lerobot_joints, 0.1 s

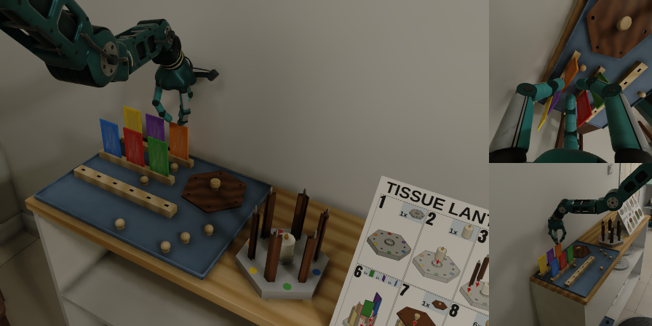R joints -48 37 51 -12 -48 -162, 475 406 153, 2 1 -100, -83 -56 -2, 24, tips 0 -20 152, 17 10 152, -18 10 152. Torso joints 826. Base. Camera 148 -474 668, 43 70 -57, 87 -48 8
{"j1.pos": -47.6, "j2.pos": 36.6, "j3.pos": 51.1, "j4.pos": -12.1, "j5.pos": -47.7, "j6.pos": -161.6, "grip.pos": 16, "thumb_x.pos": 0.0, "thumb_y.pos": -20.2, "thumb_z.pos": 152.4, "index_x.pos": 17.3, "index_y.pos": 10.0, "index_z.pos": 152.4, "middle_x.pos": -17.7, "middle_y.pos": 10.2, "middle_z.pos": 152.4, "t1.pos": 825.9, "forward.pos": 0.0, "left.pos": 0.0, "turn_left.pos": 0.0}

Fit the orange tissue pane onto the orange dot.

{"j1.pos": -47.6, "j2.pos": 36.8, "j3.pos": 49.8, "j4.pos": -12.3, "j5.pos": -46.7, "j6.pos": -161.3, "grip.pos": 16, "thumb_x.pos": 0.0, "thumb_y.pos": -20.3, "thumb_z.pos": 152.3, "index_x.pos": 17.8, "index_y.pos": 9.9, "index_z.pos": 152.5, "middle_x.pos": -17.9, "middle_y.pos": 10.6, "middle_z.pos": 152.5, "t1.pos": 825.9, "forward.pos": 0.0, "left.pos": 0.0, "turn_left.pos": 0.0}
